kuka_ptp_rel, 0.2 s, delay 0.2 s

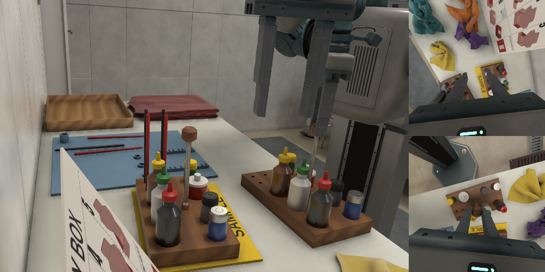R joints 145 -10 -124 118 -38 40 124, 372 93 201, 0 0 -100, 65 76 0, 29. L joints 124 30 -115 85 -61 86 -73, 651 203 309, 1 0 -100, 86 -50 0, 57. Torso joints 655. Base. Camera 1044 499 429, -61 -72 -34, -77 63 7

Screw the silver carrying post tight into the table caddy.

R: PTP_REL {A1 0.01, A2 0.09, A3 -0.05, A4 0.08, A5 0.07, A6 -0.24, A7 0.09}
R: GRIP(43.7)
L: PTP_REL {A1 0.04, A2 0.02, A3 0.00, A4 0.09, A5 0.00, A6 -0.01, A7 0.06}
